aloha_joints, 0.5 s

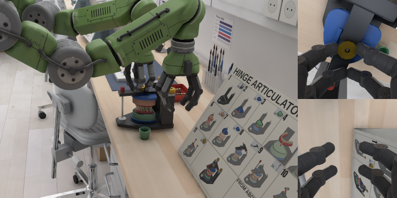R joints -6 -10 53 76 106 164 111, 474 -155 1014, 0 0 -100, 100 2 0, 32, tips 19 -24 146, 18 24 147, -18 23 146, -18 -23 147. L joints -23 -29 77 58 130 134 -97, 421 53 984, 0 0 -100, 35 -94 0, 18, tips 19 17 146, 18 -18 147, -18 -6 142, -18 6 142. Torso joints 834. Base. Camera 150 -924 1396, 27 87 -41, 96 -28 4
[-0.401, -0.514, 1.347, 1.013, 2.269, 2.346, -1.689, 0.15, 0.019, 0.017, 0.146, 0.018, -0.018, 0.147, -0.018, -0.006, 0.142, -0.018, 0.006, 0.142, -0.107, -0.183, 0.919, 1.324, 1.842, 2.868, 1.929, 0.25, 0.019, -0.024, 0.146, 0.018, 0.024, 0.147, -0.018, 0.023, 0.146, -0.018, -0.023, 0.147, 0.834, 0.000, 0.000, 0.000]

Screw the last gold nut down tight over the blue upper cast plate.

[-0.359, -0.602, 1.506, 0.883, 2.334, 2.244, -2.636, 0.03, 0.019, 0.002, 0.140, 0.018, 0.003, 0.138, -0.018, 0.002, 0.139, -0.018, -0.001, 0.139, -0.108, -0.182, 0.918, 1.324, 1.842, 2.867, 1.929, 0.26, 0.018, -0.024, 0.146, 0.018, 0.025, 0.147, -0.018, 0.024, 0.146, -0.018, -0.023, 0.146, 0.834, 0.000, 0.000, 0.000]
